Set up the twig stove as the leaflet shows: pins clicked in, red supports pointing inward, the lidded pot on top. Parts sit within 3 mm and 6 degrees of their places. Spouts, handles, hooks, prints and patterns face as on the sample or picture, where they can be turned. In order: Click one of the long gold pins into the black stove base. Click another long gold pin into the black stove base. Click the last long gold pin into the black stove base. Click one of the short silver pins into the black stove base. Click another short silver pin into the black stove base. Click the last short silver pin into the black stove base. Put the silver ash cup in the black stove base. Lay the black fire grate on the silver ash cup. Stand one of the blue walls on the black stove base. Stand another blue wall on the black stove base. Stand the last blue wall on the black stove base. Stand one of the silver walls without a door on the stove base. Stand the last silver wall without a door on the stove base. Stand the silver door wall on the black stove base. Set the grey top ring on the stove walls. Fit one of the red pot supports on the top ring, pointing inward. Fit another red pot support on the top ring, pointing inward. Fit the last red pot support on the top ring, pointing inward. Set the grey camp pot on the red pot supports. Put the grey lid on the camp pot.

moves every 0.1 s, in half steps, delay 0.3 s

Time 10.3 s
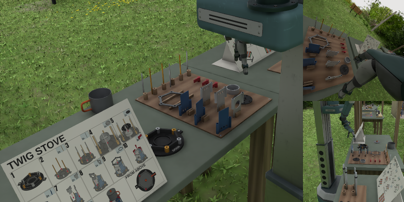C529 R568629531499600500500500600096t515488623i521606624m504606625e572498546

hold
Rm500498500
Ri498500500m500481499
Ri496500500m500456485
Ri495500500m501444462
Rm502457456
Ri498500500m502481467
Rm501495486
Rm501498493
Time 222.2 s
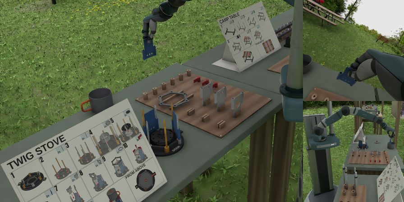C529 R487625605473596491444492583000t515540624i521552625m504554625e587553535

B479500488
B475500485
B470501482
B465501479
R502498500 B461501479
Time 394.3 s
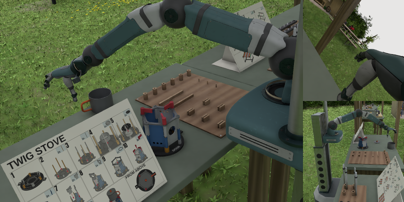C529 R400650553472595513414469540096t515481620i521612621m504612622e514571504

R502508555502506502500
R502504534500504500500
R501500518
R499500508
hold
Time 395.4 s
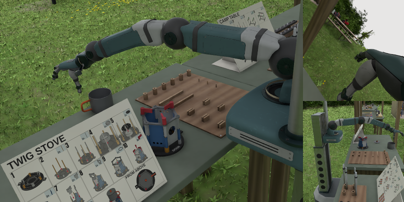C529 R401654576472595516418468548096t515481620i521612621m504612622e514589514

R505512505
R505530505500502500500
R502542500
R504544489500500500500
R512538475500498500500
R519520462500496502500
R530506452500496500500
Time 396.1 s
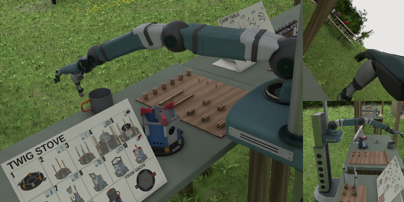C529 R401659577472595516419468549096t515481620i521612621m504612622e514593514

R538500452
R545500457500498500500
R550500464
R553500470
R557500477
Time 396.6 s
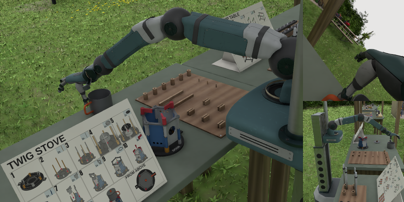C529 R408665567471595516418467546096t515482620i521612621m504612622e514579511

R558502485500502498500
R560500495500504498500
R562500503498506498500
R561500511498506498500
R558502518500508498500
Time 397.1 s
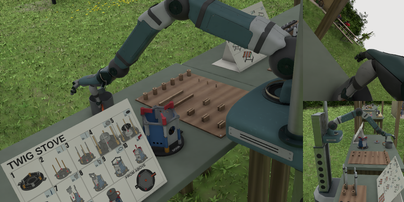C529 R422665559471594516418467546096t515482620i521612621m504612622e519564509

R556500526500508500500
R553500533500508500500
R548500540500510500500
R544500543500510500500
R541500547500510498500
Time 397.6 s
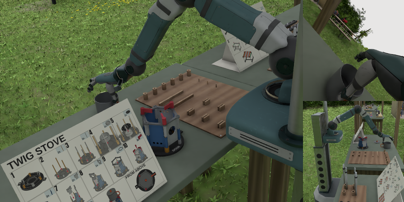C529 R439665563472594518421467552096t515482620i521612621m504612622e525556511

R536500552500510498500
R529500556500510500500
R523500559500510500500
R517500560500508500500
R513500561500508500500
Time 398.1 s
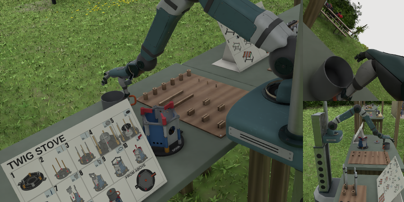C529 R450665575475595520426468559096t515481620i521612621m504612622e530555516

R506500554500506500500
R501500549500506500500
R497500537
R497498529502502500500
R498500521
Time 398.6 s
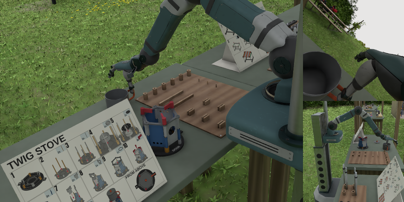C529 R454665590477595522431468565096t515481620i521612621m504612622e532559522

R498500511
R500496500
R502492491
R505482483
R505472481
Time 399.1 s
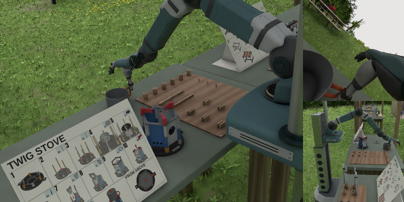C529 R453665597477595523432468566096t515481620i521612621m504612622e532562525

R504464487500500500500
R501462496500500500500
R500472500
R500484500
R500492500
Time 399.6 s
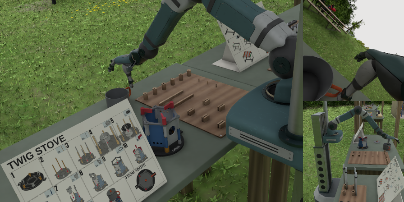C529 R454659594477595523432467566096t515481620i521612621m504612622e534557522

hold
hold
R499502492498498498500t500504502i500496502m500496502
R497502482495498495500t500506502i500497501m500498500
R494504467492496491500t500504502i500497502m500497502
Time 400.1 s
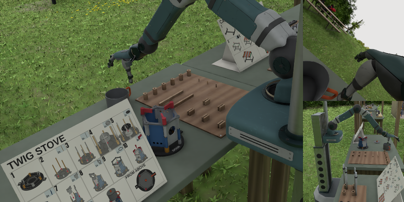C529 R454655594477595523432468566096t515481620i521612621m504612622e535554521

R489506449488492488500t500506502i500498501m500498500
R486508435485490482500t499500500i500499501m500499501
R485512432484490481500t500506501i500496501m500498500
R486520433485490482500t500497499i500501500m500500501
R488530443487492484500i500501500
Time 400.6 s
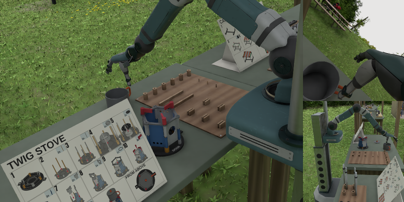C529 R453656585483598515427478565096t515487623i521608623m504609624e534552518

R491538463492494489500t500496499
R495540485
R497530496
R500516500
R500504500
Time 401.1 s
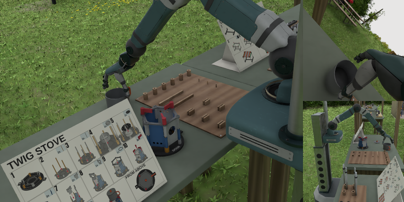C529 R451664571496600503421495561096t515486622i521608623m504609624e530553514

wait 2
Rt500504502i500494502m500494501
hold
Rt500504502
Rt500499500i500497501m500495500
Ri500493501m500495500
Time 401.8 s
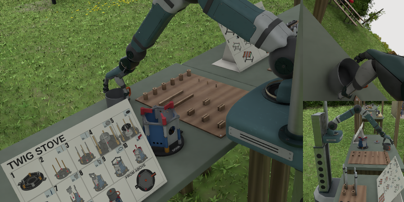C529 R450667570496600503421495561096t515486622i521607624m504608625e529555515

Ri500494500m500495500
Ri500500499m500495500
Ri500503500m500495500
Rt500501500m500495500
Rt500503501i500496501m500499500
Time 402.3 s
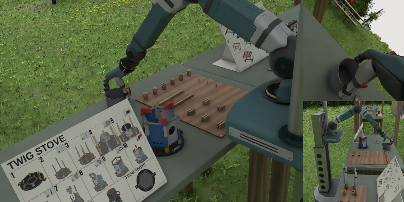C529 R450667570496600503421495561096t515487623i521598626m504599625e529555515

Rt500509503i500491501m500499500
Rt500514504i500489501m500497500
R500498500t500514503i500491500m500496500
R500492500m500495500
R500478500t500513503
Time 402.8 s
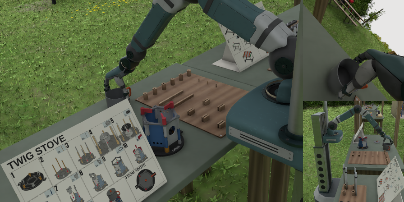C529 R450667570496600503421495561094t515487623i521597626m504596625e529555515

R500458500
R502438500
R500420500
R500406500
R500400500
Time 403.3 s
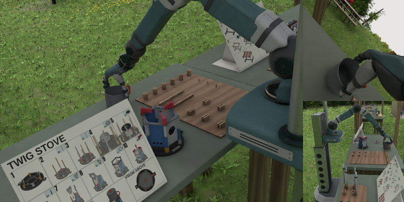C529 R450662570496600503421495561091t515490624i521596625m504596625e530553514

R500396500
R500394500
R500396500
R500396500
R501398494
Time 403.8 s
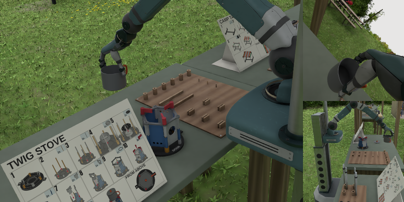C529 R450637570496600503421495561091t515490624i521596625m504596625e538541508

R503400481500498500500
R507408460500496500500t500511502i499491501
R511422439500492500500
R512444421500490500500
R513468406500488500500
